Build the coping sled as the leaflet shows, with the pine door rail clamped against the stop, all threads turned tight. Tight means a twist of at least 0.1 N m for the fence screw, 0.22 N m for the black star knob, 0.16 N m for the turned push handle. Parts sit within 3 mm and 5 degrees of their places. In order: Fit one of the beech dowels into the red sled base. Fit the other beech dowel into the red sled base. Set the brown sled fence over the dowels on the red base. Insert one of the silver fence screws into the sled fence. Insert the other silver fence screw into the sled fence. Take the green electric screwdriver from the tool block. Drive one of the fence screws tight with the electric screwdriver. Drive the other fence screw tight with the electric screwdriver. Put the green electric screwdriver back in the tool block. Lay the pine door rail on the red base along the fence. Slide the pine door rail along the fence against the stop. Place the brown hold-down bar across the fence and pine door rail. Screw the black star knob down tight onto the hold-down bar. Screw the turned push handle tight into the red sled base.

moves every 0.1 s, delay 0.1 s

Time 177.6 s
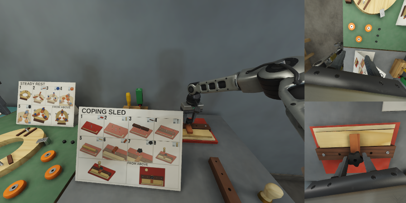C528 R554604371500600500401500488043e580520311 L391545302500600500522500597058e378509234 E483529

hold
R500502501501522500500
R499502501501545500500e493493501
R499502501500554500500
R500502501500555500500
R500502501500556500500
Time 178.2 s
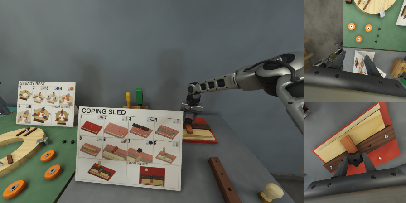C528 R554604371500600500412500548043e578517311 L391545302500600500522500597058e378509234 E483529

R500502501500556500500
R500502501500555500500
R500502501500555500500e501501500
R500502501500556499500
R500502501500556500500e501501500
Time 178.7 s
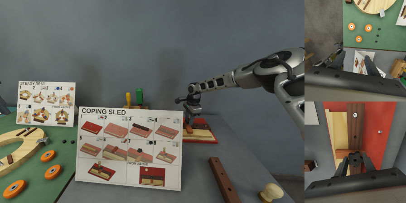C528 R554604371500600500495500600043e576516312 L391545302500600500522500597058e378509234 E483529

R500501501500555500500
R500501501500555500500e501502500
R500501501500556500500
R500501501500556500500e502502500
R500501501500555500500
